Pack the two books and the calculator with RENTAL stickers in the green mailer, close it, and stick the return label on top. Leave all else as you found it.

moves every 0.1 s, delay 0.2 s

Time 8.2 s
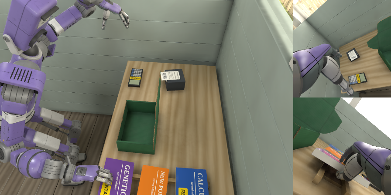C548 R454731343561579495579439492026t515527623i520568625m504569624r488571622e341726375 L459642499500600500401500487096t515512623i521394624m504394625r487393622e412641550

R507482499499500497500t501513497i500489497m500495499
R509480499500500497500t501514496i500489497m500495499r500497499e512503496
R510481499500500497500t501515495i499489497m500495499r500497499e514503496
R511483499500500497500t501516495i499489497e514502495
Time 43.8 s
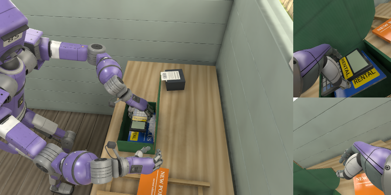C548 R504693355536550579591500458024t515527625i521567625m504567625r488567622e402702352 L489716414502600501401502514072t515497624i521410626m504409625r488410621e432675486

L500512500
L499524500
L499530500e497512500
L499527500e498510500
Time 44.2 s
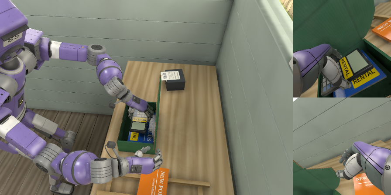C548 R504693355536550579591500458024t515527625i521567625m504567625r488567622e402702352 L489722414502600501401502514072t515497624i521410626m504409625r488410621e432678486

L499521500
L500514501
L500509500
L499508500
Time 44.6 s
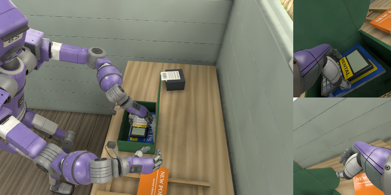C548 R504693355536550579591500458024t515527625i521567625m504567625r488567622e402703352 L489731414502600501401502514072t515497624i521410626m504409625r488410621e431681486

L500505500
hold
hold
hold
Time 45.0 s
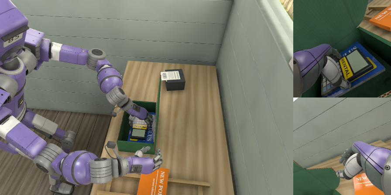C548 R504693355536550579591500458024t515527625i521567625m504567625r488567622e402703352 L489733414502600500401502514072t515497624i521410626m504409625r488410621e430683485

Lt500483500i500509500m500505500r500503500
L500499501t500501500i500501500m500501500r500501500
Li500499500m500499500r500499500
L500498501t500501500i500498500m500498500r500498500
L500497500t500501500i500497500m500497500r500497500
L500495500t500501500i500497500m500497500r500497500
L500487500t500507500i500492500m500492500r500492500
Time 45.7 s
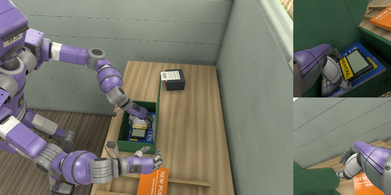C548 R504693355536550579591500458024t515527625i521567625m504567625r488567622e402703352 L489733414502600500401502514077t515500624i521408626m504408625r488408622e430683486

L500477500
L499469499
L499467499t500501500r500498500e504482501
L500471499e504482500
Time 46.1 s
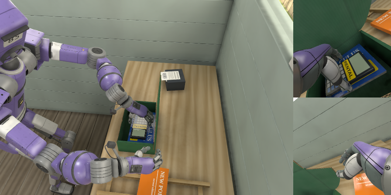C548 R504693355536550579591500458024t515527625i521567625m504567625r488567622e402703352 L489726414502600500401502514092t515507624i521400625m504400625r487400622e431679486

L501478500
L500489500
hold
hold
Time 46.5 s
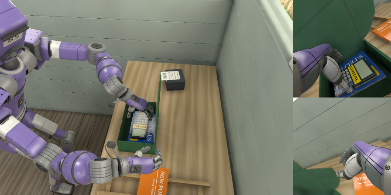C548 R504693355536550579591500458024t515527625i521567625m504567625r488567622e402703352 L489715414502600500401502514093t515507624i521400625m504400625r487399622e432673486

hold
L498496514497499497500t500494500i500505500m500506500r500505500
L495491530495497494500t500489500i500511500m500511500r500511500
L493486544492496491500t500489500i500511500m500512500r500512500
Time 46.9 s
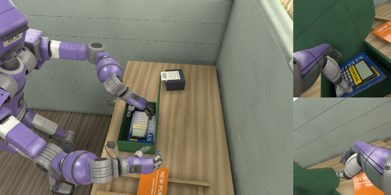C548 R504693354536550579591500458024t515527625i521567625m504567625r488567622e402703352 L489714415504600499401504514090t515506625i521401626m504401625r487400622e432674489

L492483549491496490500t500490500i500510500m500512500r500512500
L492483552490496490500t500489500i500511500m500512500r500512500e475501560
L494483552489496491500t500489500i500511500m500512500r500512500e470498558
L496484553488496492500t500490500i500511500m500512500r500512500e465498555
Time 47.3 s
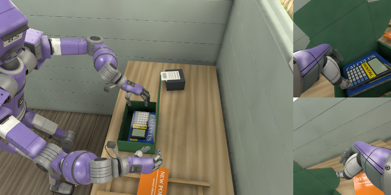C548 R504693355536550579591500458024t515527625i521567625m504567625r488567622e402703352 L486707435518598487402519506061t515492625i521415626m504417625r487416622e424675512

L498484551488497493500t500490500i500512500m500512500r500512500e462497550
L502485551487497494500t500491500i500511500m500505500r500505500e461495544
L507485550485497496500t500491500i500506500m500505500r500505500e462491538
L516489542483498501500t500497499i500504499r500503500
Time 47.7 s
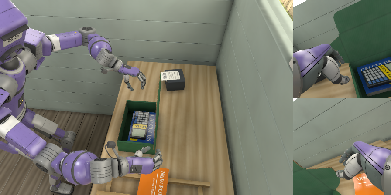C548 R504693354536550579591500458024t515527625i521567625m504567625r488567622e402703352 L486699459531590469405531495032t515478625i521432626m504430625r487430622e409674533

L523493530483499505500t501488497i500508498m500507499
L529496519484500508500t500499500i500501500m500501500
L531498510485501510500t501493498i500504499m500501499
R500500500 L530498504484502509500t500503501i500496501m500498500
